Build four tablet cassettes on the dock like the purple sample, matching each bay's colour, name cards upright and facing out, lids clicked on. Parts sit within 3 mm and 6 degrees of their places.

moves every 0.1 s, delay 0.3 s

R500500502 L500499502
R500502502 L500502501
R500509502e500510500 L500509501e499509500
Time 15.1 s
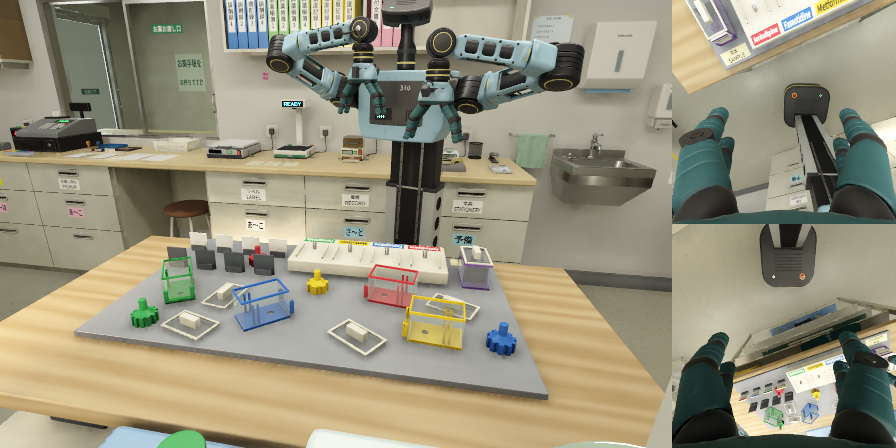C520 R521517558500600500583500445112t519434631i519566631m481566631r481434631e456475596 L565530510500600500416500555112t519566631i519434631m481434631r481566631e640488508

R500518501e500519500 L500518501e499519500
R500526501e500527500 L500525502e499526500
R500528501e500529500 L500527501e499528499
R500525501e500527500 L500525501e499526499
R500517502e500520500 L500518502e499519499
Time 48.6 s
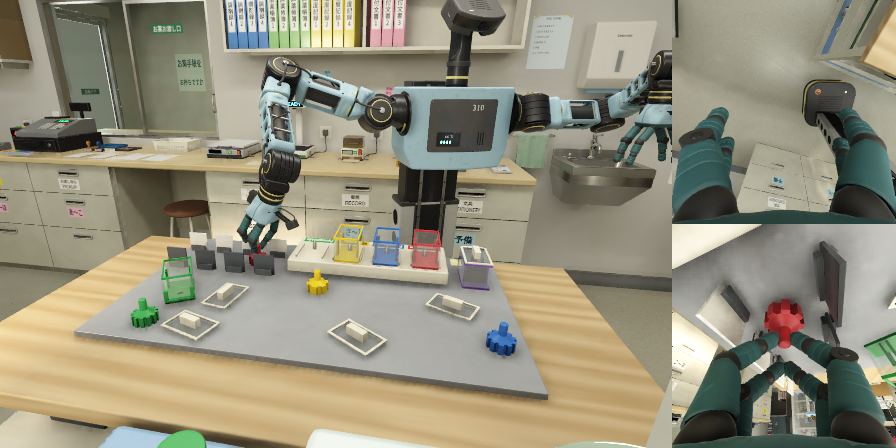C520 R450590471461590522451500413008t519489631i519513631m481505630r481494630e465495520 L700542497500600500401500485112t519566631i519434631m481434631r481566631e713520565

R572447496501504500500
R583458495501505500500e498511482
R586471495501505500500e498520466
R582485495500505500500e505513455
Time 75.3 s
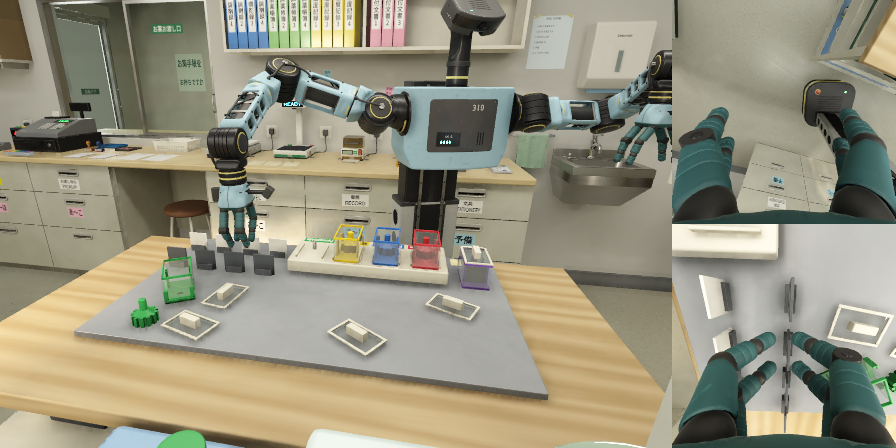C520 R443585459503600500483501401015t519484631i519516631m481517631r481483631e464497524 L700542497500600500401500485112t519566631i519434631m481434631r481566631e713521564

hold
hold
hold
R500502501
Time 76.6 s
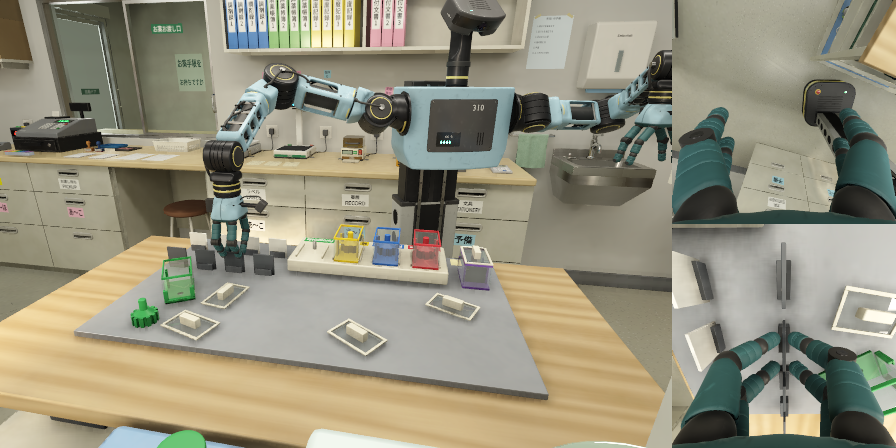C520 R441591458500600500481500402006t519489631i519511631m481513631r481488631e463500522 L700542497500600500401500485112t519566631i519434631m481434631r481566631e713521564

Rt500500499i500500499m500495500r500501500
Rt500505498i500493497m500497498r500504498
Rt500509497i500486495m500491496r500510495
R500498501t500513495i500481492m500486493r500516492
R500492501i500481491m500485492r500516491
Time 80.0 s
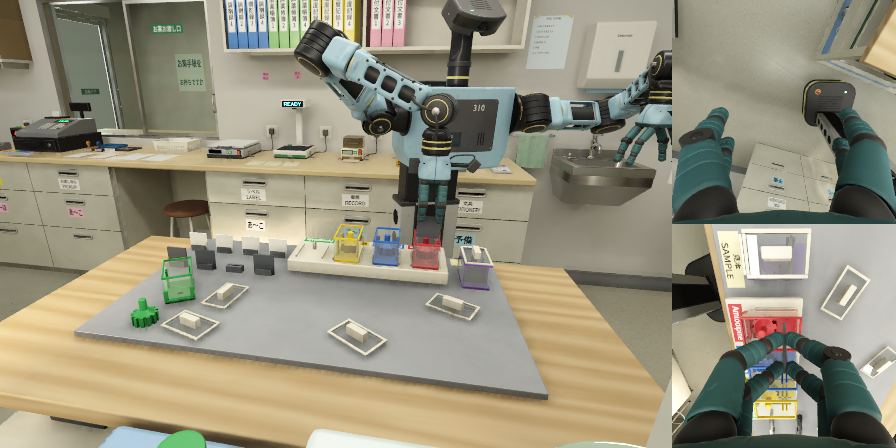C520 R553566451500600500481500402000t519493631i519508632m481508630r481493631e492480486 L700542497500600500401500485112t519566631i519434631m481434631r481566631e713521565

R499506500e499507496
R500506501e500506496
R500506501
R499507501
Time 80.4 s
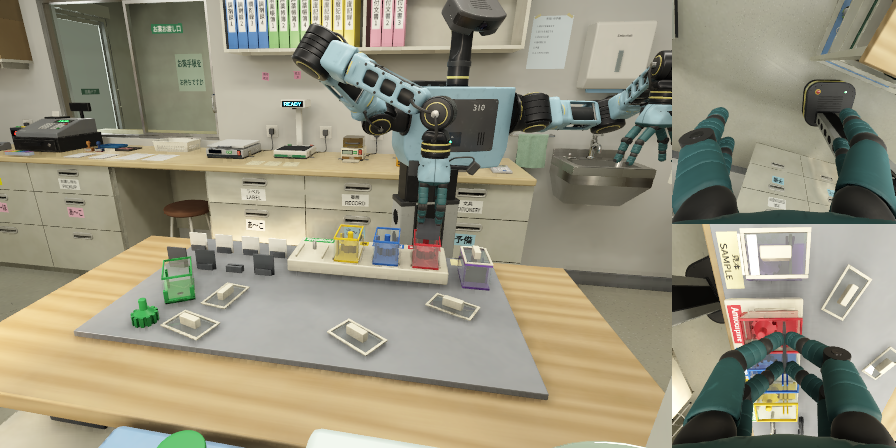C520 R553568451501600500481500402000t519493631i519508632m481508630r481493631e491483485 L700542497500600500401500485112t519566631i519434631m481434631r481566631e713521565

R499507501
R499507501
R499507501
R499507501
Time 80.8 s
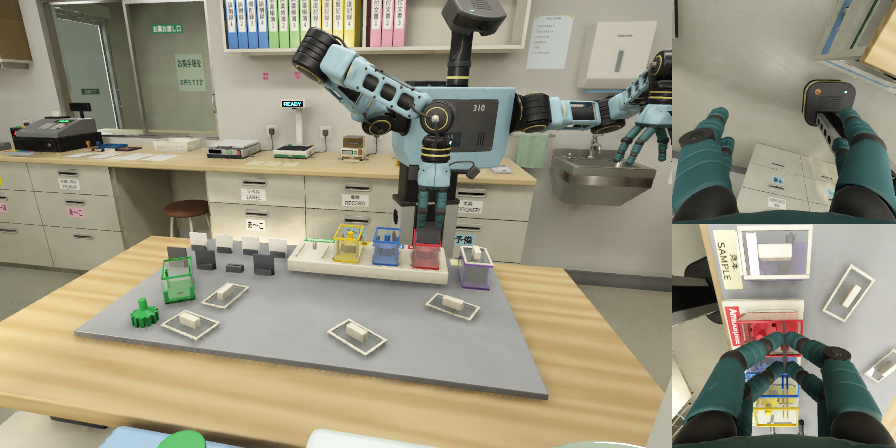C520 R553570451501600500481500402000t519493631i519508632m481508630r481493631e491484484 L700542497500600500401500485112t519566631i519434631m481434631r481566631e713521565

R499507501
R499506501
R499506501
R499507501
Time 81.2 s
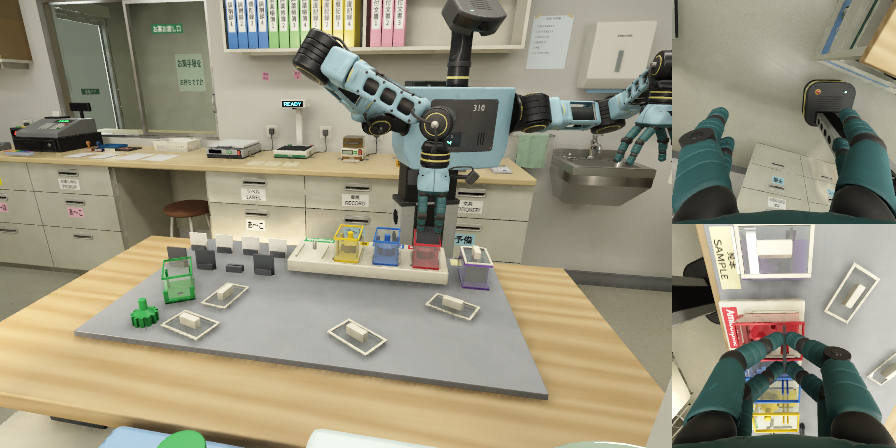C520 R553572451501600500481500402000t519493631i519508632m481508630r481493631e491485483 L700542497500600500401500485112t519566631i519434631m481434631r481566631e713521565

R499507501
R499507501
R499506501t500509496i500484493m500488495r500513494
R499505501t500504499i500493498m500495498r500505498
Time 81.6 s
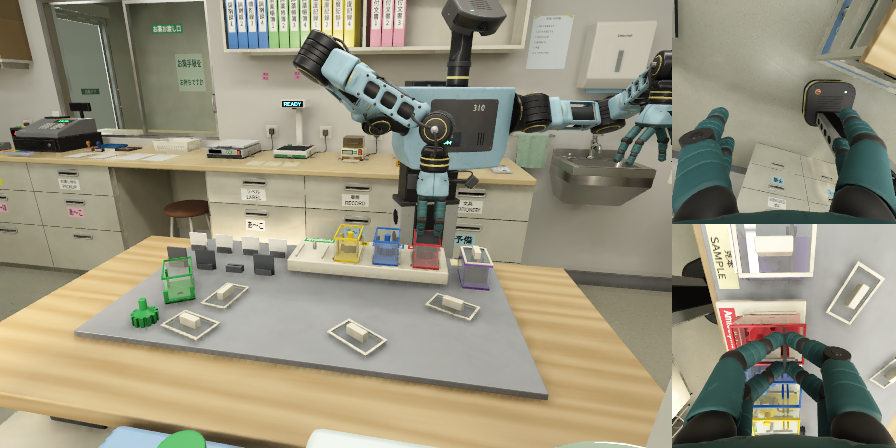C520 R553575451501600500481500402000t519493631i519508632m481508630r481493631e492485482 L700542497500600500401500485112t519566631i519434631m481434631r481566631e713521565

Rt500499500i500501500m500501500r500499500
Rt500497500i500503500m500503500r500497500
Rt500495500i500505500m500504500r500495500
Rt500493500i500506499m500507500r500494500
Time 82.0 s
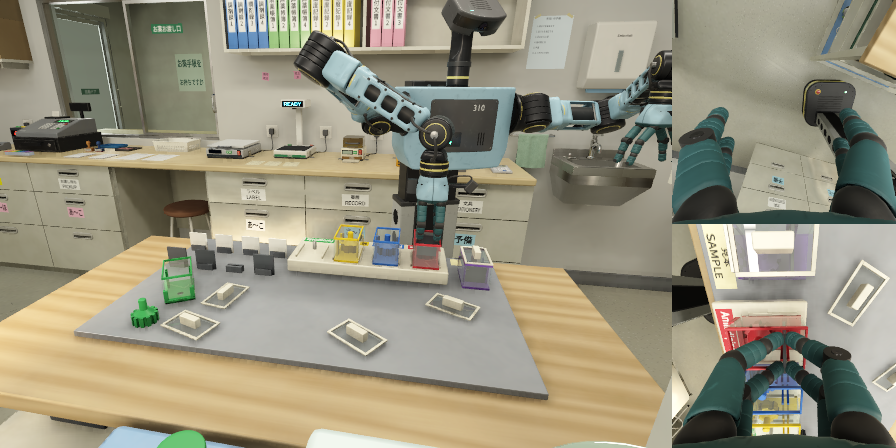C520 R553577451501600500481500402000t519493631i519508632m481509631r481493631e492486481 L700542497500600500401500485112t519566631i519434631m481434631r481566631e713521565

Rt500495500i500504499m500505500
Rm500502500
hold
hold
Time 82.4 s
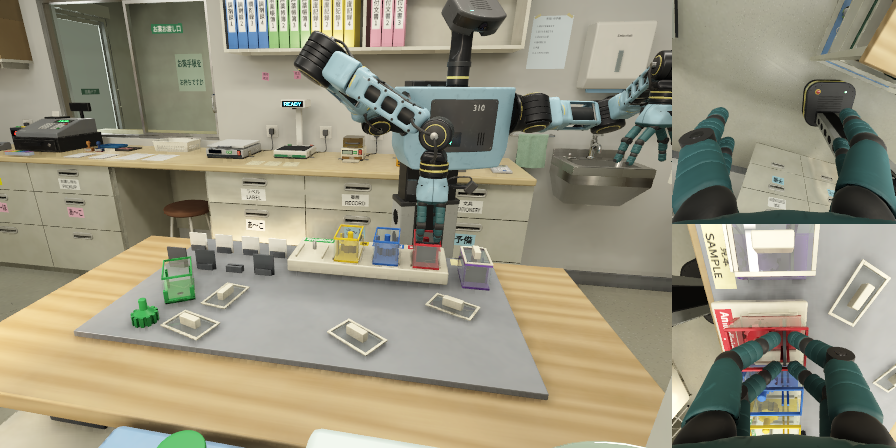C520 R553577451501600500481500402008t519488632i519513632m481513631r481489631e492486481 L700542497500600500401500485112t519566631i519434631m481434631r481566631e713521565

hold
hold
R498495501t500499500i500501500m500501501r500498500
R495490501
R484490501m500501500
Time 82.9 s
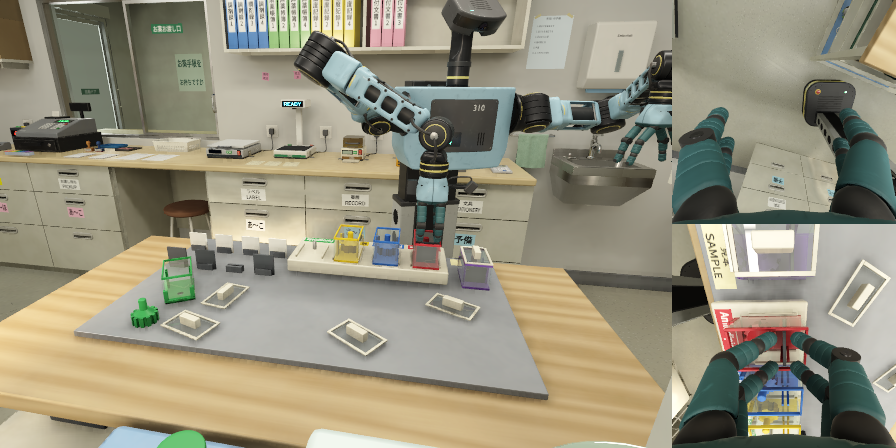C520 R553577451501600500481500402013t519485631i519515631m481515631r481486631e492486481 L700542497500600500401500485112t519566631i519434631m481434631r481566631e713521565

R470493502i500501500
R451496502
R435498503
R423499504500500501500e444542553
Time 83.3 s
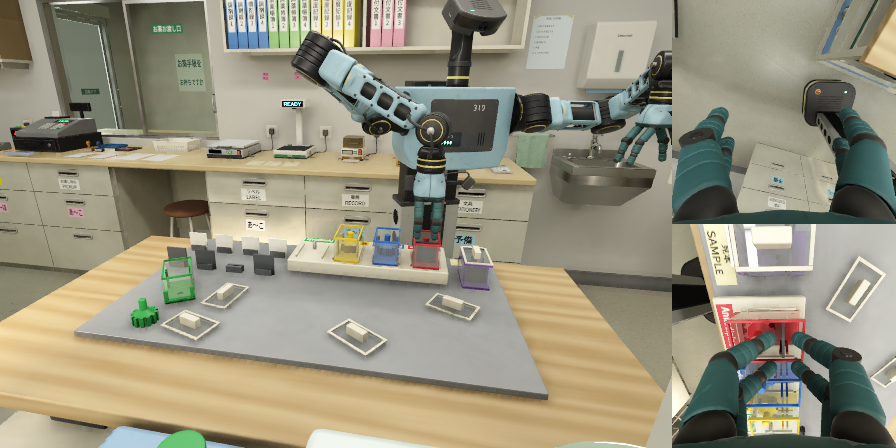C520 R550575451501600500481500402015t519484632i519515631m481516631r481484631e490486483 L701542497500600500401500485112t519566631i519434631m481434631r481566631e713521565

R417500505e446564560
R418500505500499501500
R422501504e476613555
R422503504e496602545
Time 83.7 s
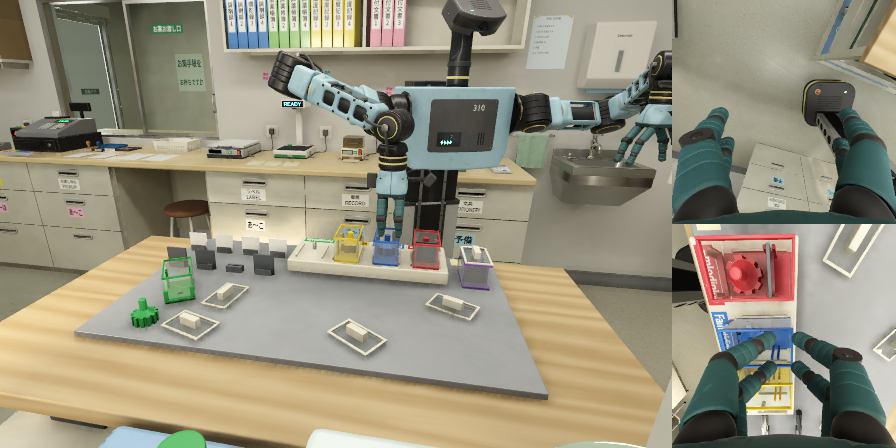C520 R528574452501600499480500402015t519484632i519516631m481516631r481484631e474494497 L700542497500600500401500485112t519566631i519434631m481434631r481566631e713521565

R417504506e505567539
R413508507e505537535
R413513508e503518529
R419520507e503511521
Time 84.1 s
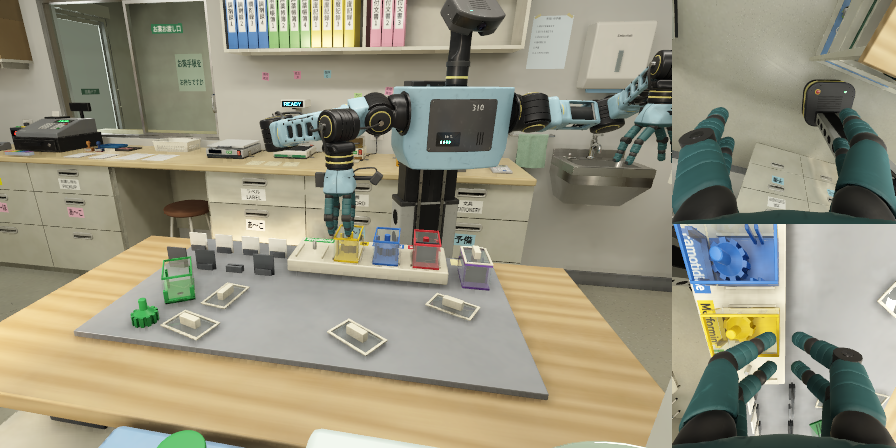C520 R501574452503600499482499402015t519484632i519516631m481516631r481484631e463530517 L700542497500600500401500485112t519566631i519434631m481434631r481566631e713521565

R428526505
R445524503
R462519503
R479511502500500503500
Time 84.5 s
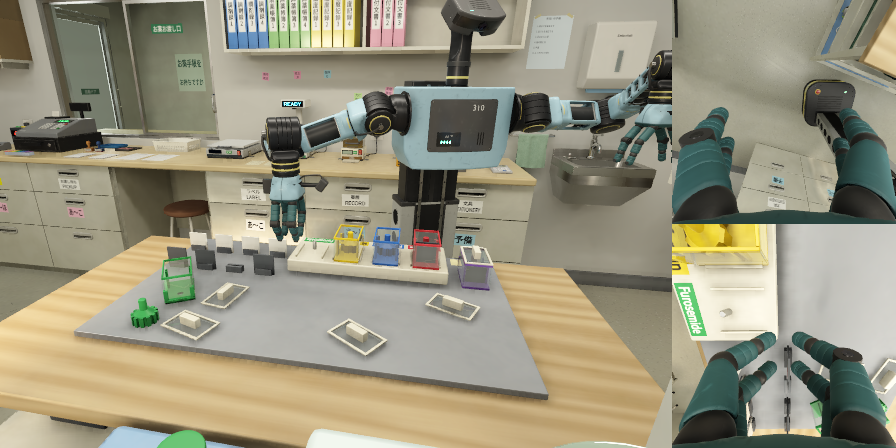C520 R472579454503600500481500402015t519484632i519516631m481516631r481484631e465540528 L700542497500600500401500485112t519566631i519434631m481434631r481566631e713521565

hold
R497501501
hold
hold
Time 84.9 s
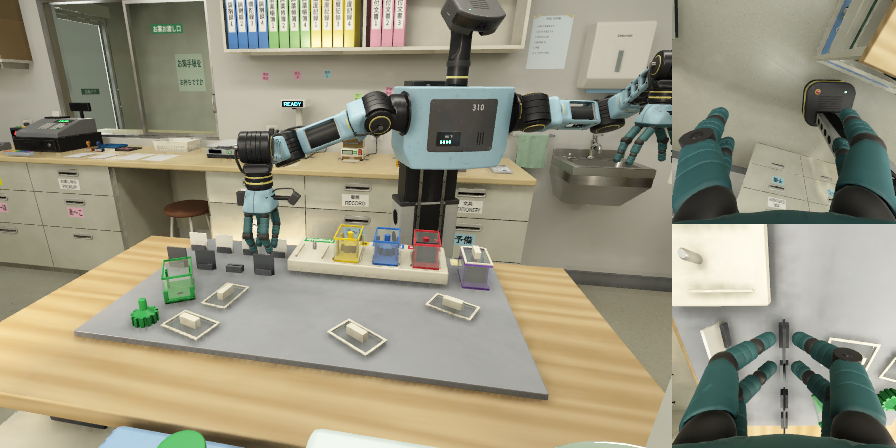C520 R460585455501600500481500402015t519484632i519516631m481516631r481484631e465542530 L700542497500600500401500485112t519566631i519434631m481434631r481566631e713521565

R500502501
R500506501
R500510501
R500512501t500506500i500495500m500495500r500505500
R500511501
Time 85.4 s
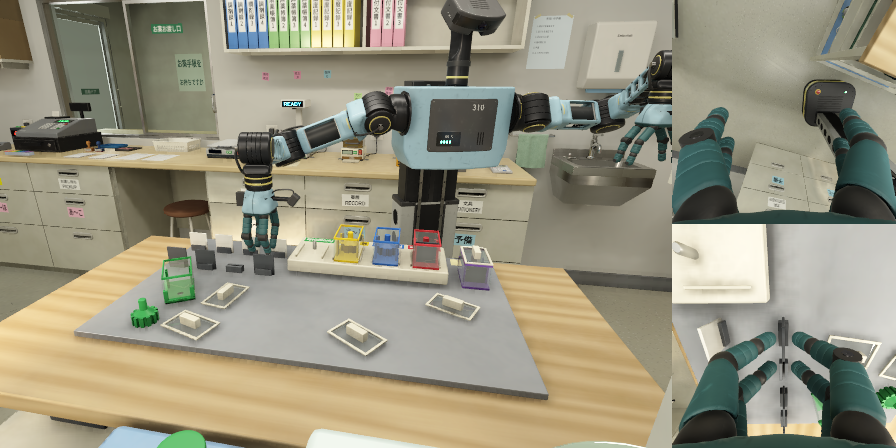C520 R459586455500600500481500402015t519484632i519516631m481516631r481484631e465542530 L700542497500600500401500485112t519566631i519434631m481434631r481566631e713521565

R500509501t500506500i500495500r500505500
Rt500506500i500495500m500495500r500506500
Rt500506500i500495500m500495500r500505500
Ri500495500r500505500
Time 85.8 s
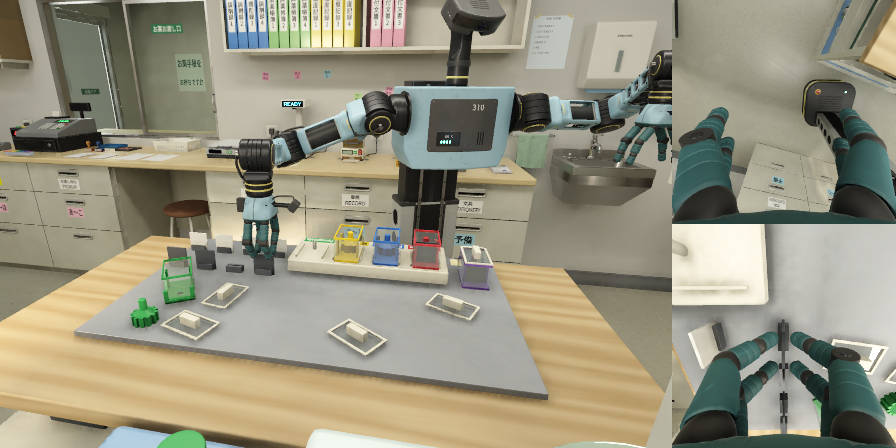C520 R459590455500600500481500402009t519488632i519513631m481513631r481487631e465543530 L700542497500600500401500485112t519566631i519434631m481434631r481566631e713521565

Rt500503499i500498500m500499500r500501500
R500500501t500506497i500492497m500493497r500507497
Rt500510495i500486493m500487494r500512494
Rt500512493i500482490m500483491r500516491
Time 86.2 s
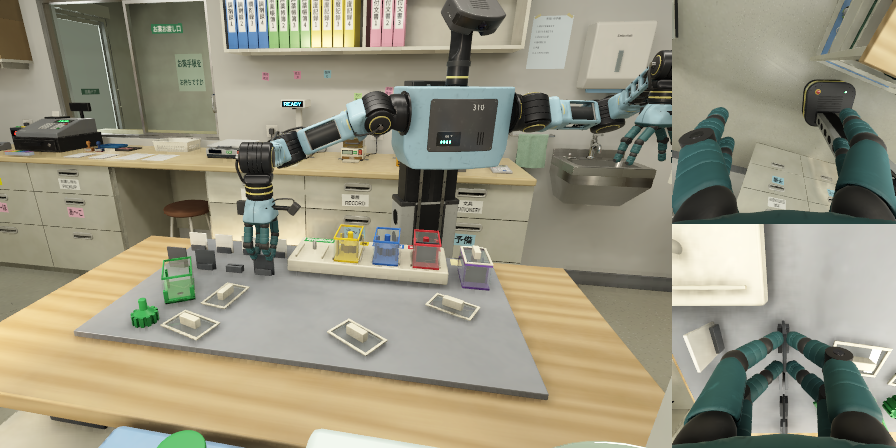C520 R459591455500600500481500402001t519493632i519510632m481510632r481492632e466543531 L700542497500600500401500485112t519566631i519434631m481434631r481566631e713521565

Ri500483491m500484492r500514492
R500499501t500511494r500514493
R500493501i500484492
R501485501
R506471501
R513459501e496490495
R529450501e493481494
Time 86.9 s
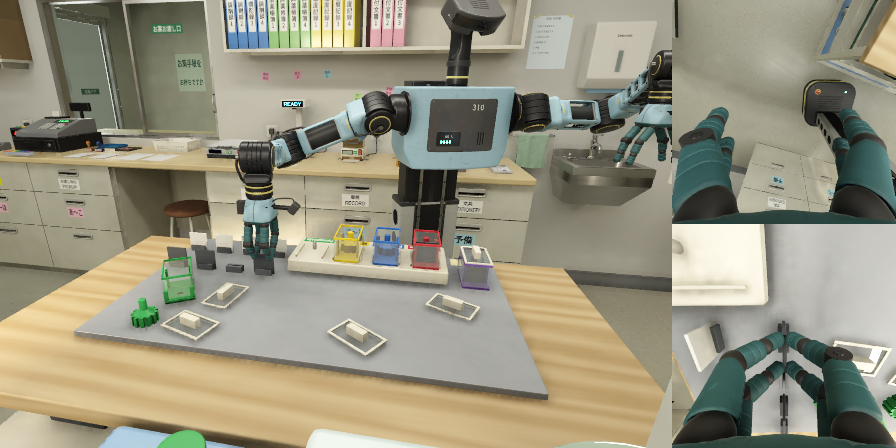C520 R459590455500600500481500402000t519494631i519508631m481508631r481493630e466543531 L700542497500600500401500485112t519566631i519434631m481434631r481566631e713521565

R545448502e493479490
R563455502e494480486
R575466502e495478481
R583480502
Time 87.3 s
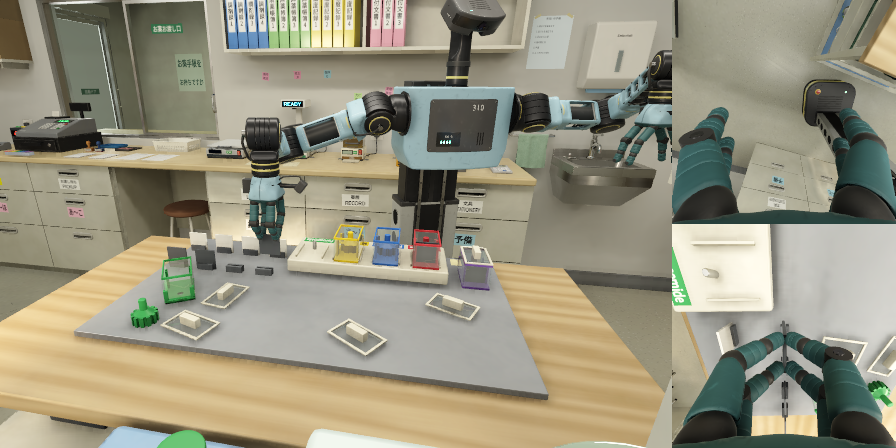C520 R467574455500600499481499402000t519494631i519508631m481508631r481493630e464538529 L700542497500600500401500485112t519566631i519434631m481434631r481566631e713521564

R585490501
R586497502
R584500503501499498500
R578501504
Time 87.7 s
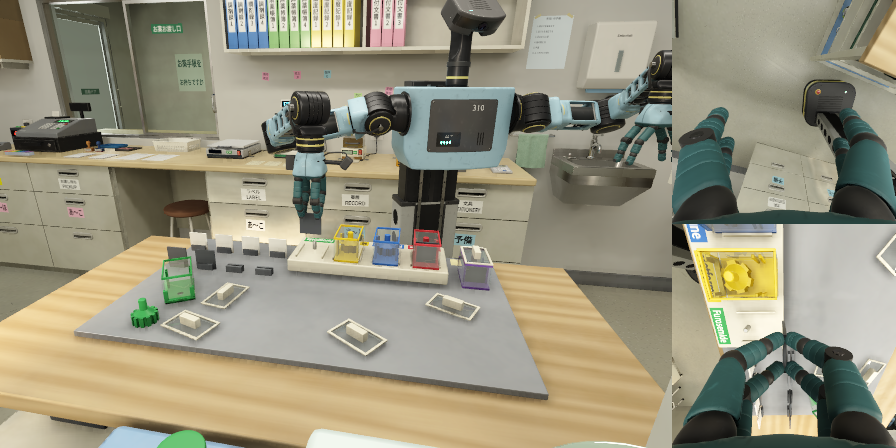C520 R491565454498600499481499402000t519494631i519508631m481508631r481493630e462532524 L700542497500600500401500485112t519566631i519434631m481434631r481566631e713521564

R567502504
R550503503
R533503502
R517503501
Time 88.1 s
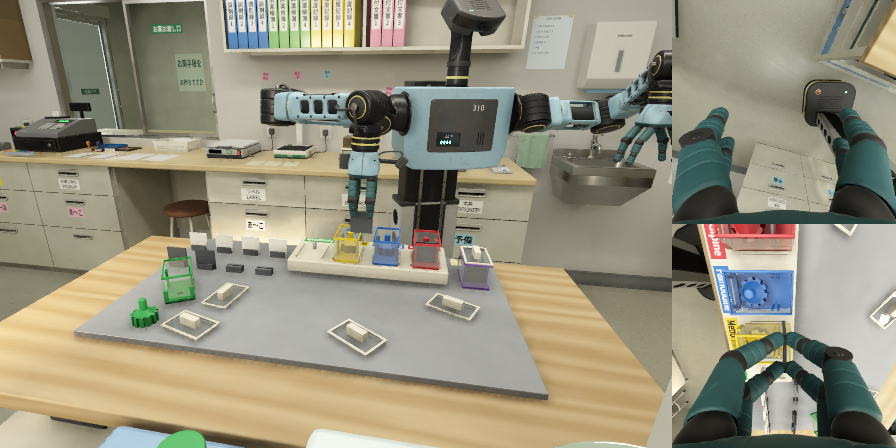C520 R519565455498600500482500402000t519494631i519508631m481508631r481493630e464513510 L700542497500600500401500485112t519566631i519434631m481434631r481566631e713521564

R507501501
hold
R500500501
hold
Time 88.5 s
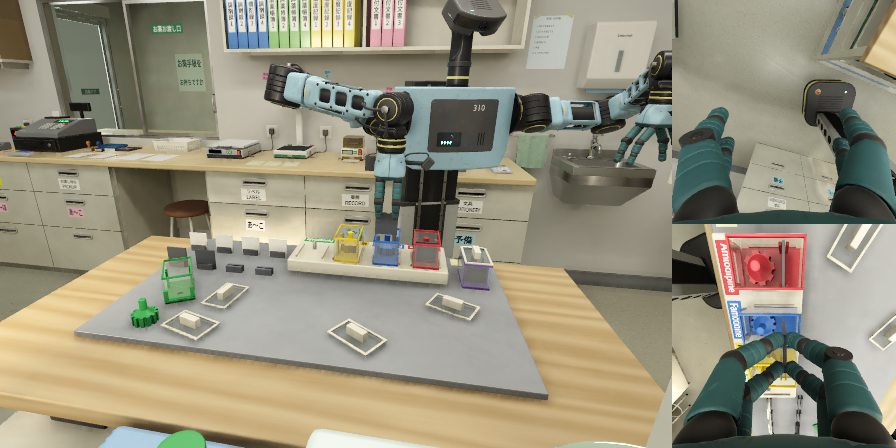C520 R530566455499600500482500402000t519494631i519508631m481508631r481493630e470500501 L700542497500600500401500485112t519566631i519434631m481434631r481566631e713521565

hold
R500502502498500500500
R500503502496500501500
R500505502
R500506502
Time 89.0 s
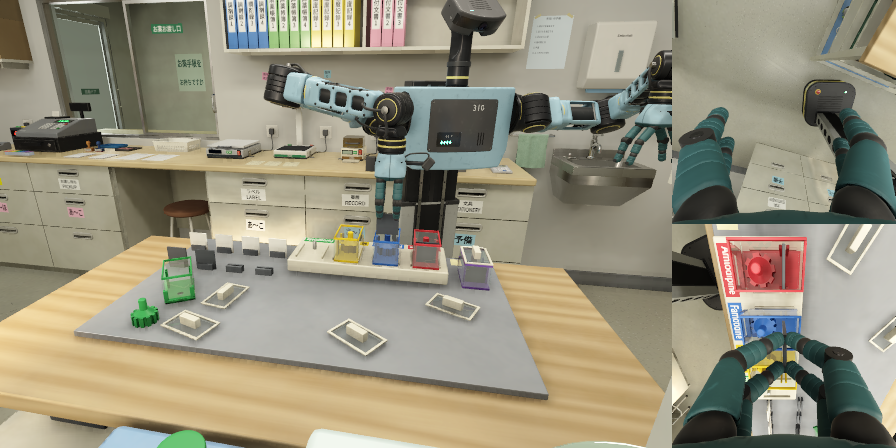C520 R530566455500600500482500402000t519494631i519508631m481508631r481493630e470500500 L700542497500600500401500485112t519566631i519434631m481434631r481566631e713521565

R500507502
R500507501
R499506501
R499506501
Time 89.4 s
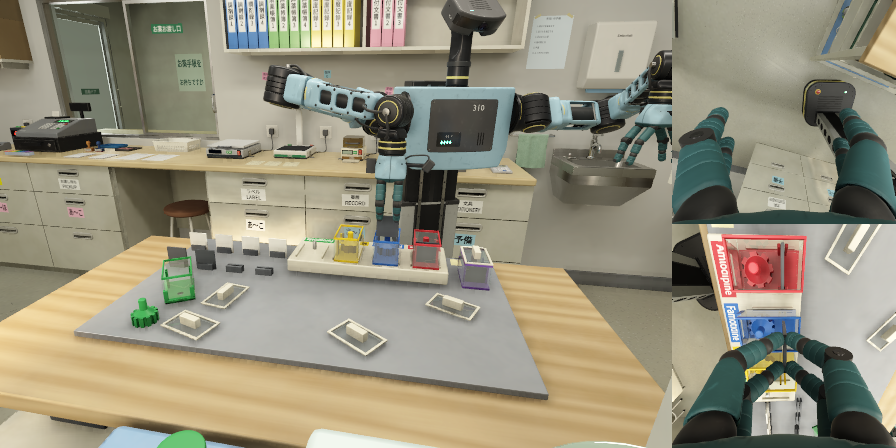C520 R531567455499600497482497402000t519494631i519508631m481508631r481493630e469500501 L700542497500600500401500485112t519566631i519434631m481434631r481566631e713521565

R499506501
R500507501
R500507501
R500507501
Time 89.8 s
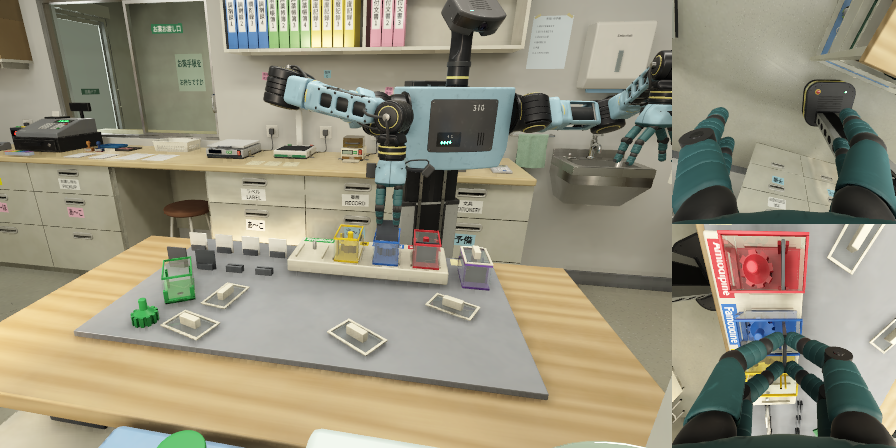C520 R531570455499600497482497402000t519494631i519508631m481508631r481493630e469501500 L700542497500600500401500485112t519566631i519434631m481434631r481566631e713521565

R499507501t500510496i500483491m500484492r500513494
R499507501
R499507501
R500506501
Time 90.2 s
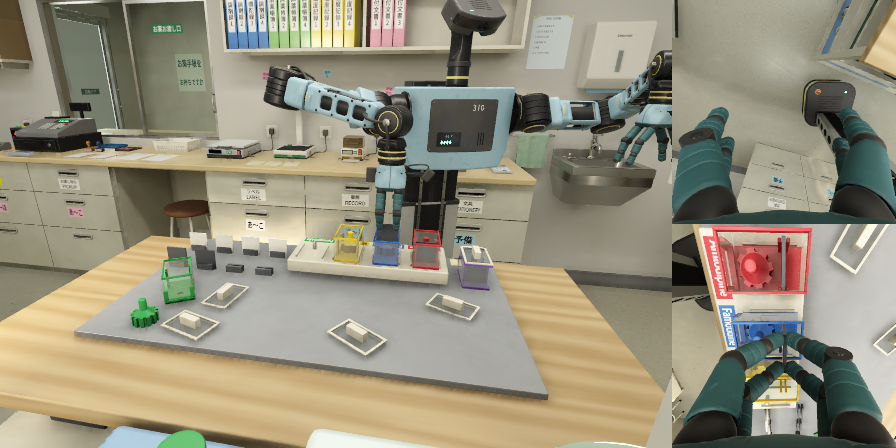C520 R531572455499600497482497402000t519494631i519508631m481508631r481493630e470501500 L700542497500600500401500485112t519566631i519434631m481434631r481566631e713521565

R500506501
R499507501
R499507501i500485492m500486493r500512494
R499505501t500504498i500493497m500494497r500506498
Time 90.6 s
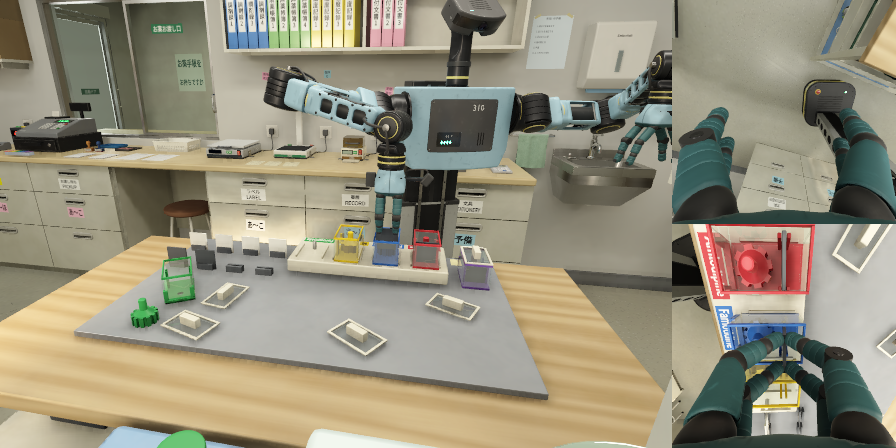C520 R531575455499600497482497402000t519493631i519508631m481508631r481493631e470501499 L700542497500600500401500485112t519566631i519434631m481434631r481566631e713521565

Rt500499500i500501500m500501500r500499500
Rt500497500i500502500m500503500r500497500
R500500501t500495500i500504500m500504500r500495500
Rt500493500i500506500m500506500r500494500
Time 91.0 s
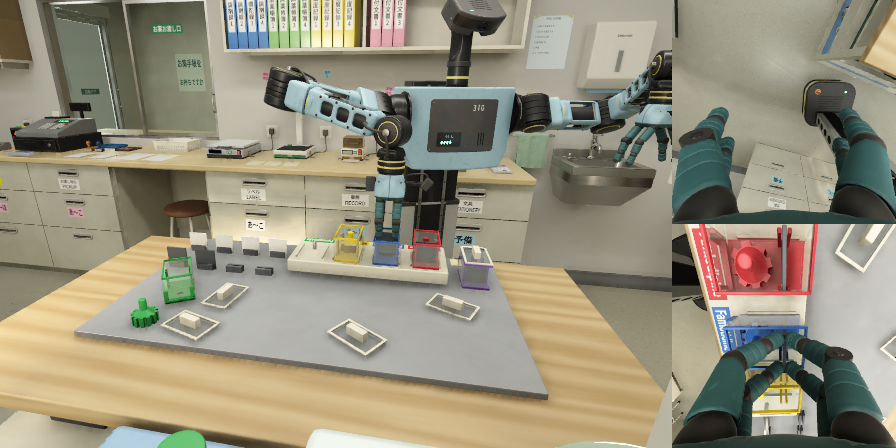C520 R531577455499600497482497402000t519493631i519508631m481508631r481493631e470501499 L700542497500600500401500485112t519566631i519434631m481434631r481566631e713521565

Ri500505500m500504500
Rt500497500i500502500m500502500r500497500
hold
hold
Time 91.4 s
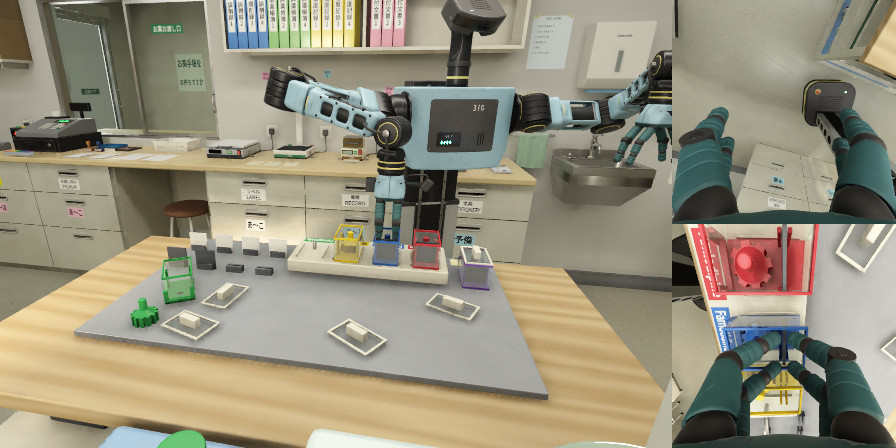C520 R531577455499600497482497402007t519488631i519512631m481512631r481488631e470501499 L700542497500600500401500485112t519566631i519434631m481434631r481566631e713521565

hold
hold
hold
hold
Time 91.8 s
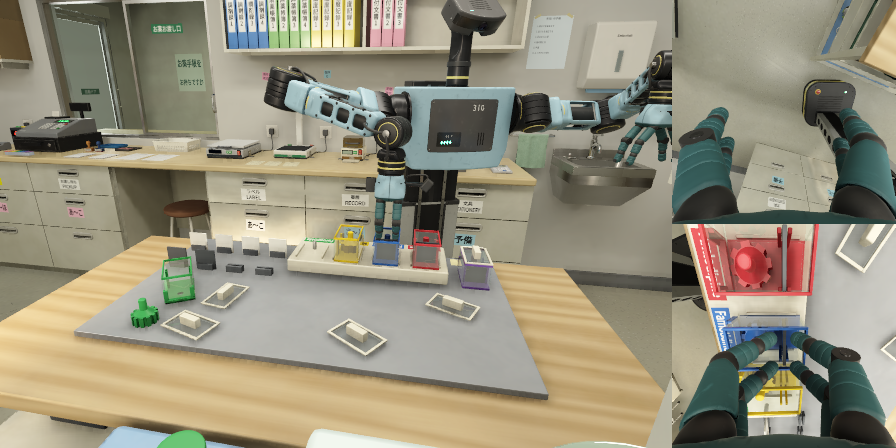C520 R531577455499600497482497402013t519485631i519514631m481514631r481486631e470501498 L700542497500600500401500485112t519566631i519434631m481434631r481566631e713521565

hold
R499494501t500489500i500512500m500512500r500488500
R499489501t500477500i500524500m500524500r500477500
R499485501t500472500i500528500m500529500r500472500
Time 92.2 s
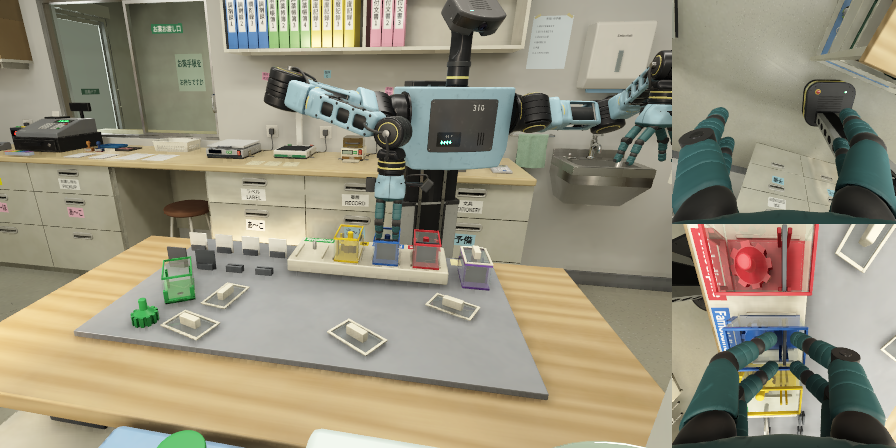C520 R531577455499600497482497402013t519485631i519514631m481514631r481486631e470501498 L700542497500600500401500485112t519566631i519434631m481434631r481566631e713521565

R500485501
R500489501
hold
Rm500502500
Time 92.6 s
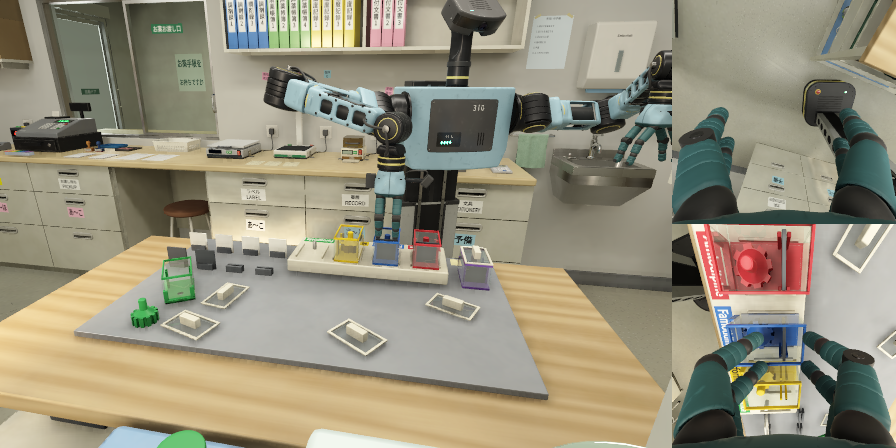C520 R531575455499600497482497402049t519466632i519532632m481532631r481468632e470501499 L700542497500600500401500485112t519566631i519434631m481434631r481566631e713521565

hold
Ri500501500
R499500501
B497495500
B492485501
